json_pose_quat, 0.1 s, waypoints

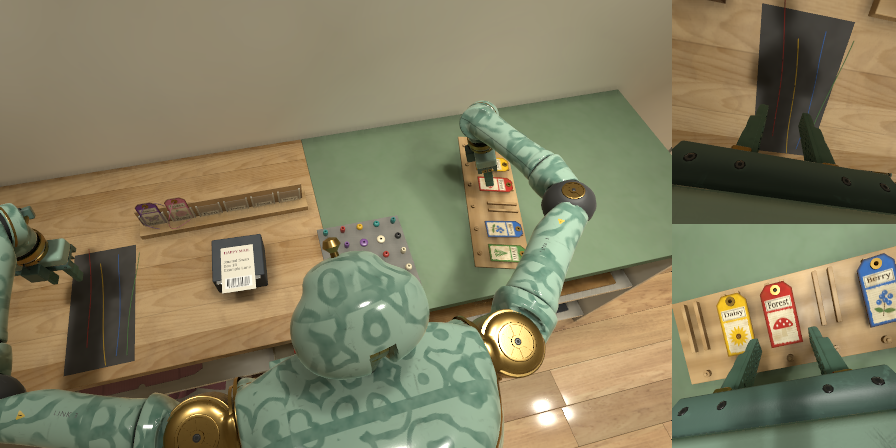R 572 -521 70, -13 -39 -91, -95 32 0, 59. L 510 530 127, 0 0 -100, -11 -99 0, 39. Base. Camera 20 85 964, 48 -15 -86, -27 -96 2
{"right": {"position": [0.572, -0.521, 0.070], "rotation": [0.169, 0.572, -0.794, 0.121], "gripper": 0.059}, "left": {"position": [0.510, 0.530, 0.127], "rotation": [0.001, 0.998, -0.057, 0.001], "gripper": 0.039}, "base": [0.000, 0.000, 0.000]}

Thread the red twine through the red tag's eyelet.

{"right": {"rotation": [0.167, 0.577, -0.790, 0.119]}, "left": {"position": [0.503, 0.539, 0.107], "rotation": [0.001, 1.000, -0.017, 0.001]}}
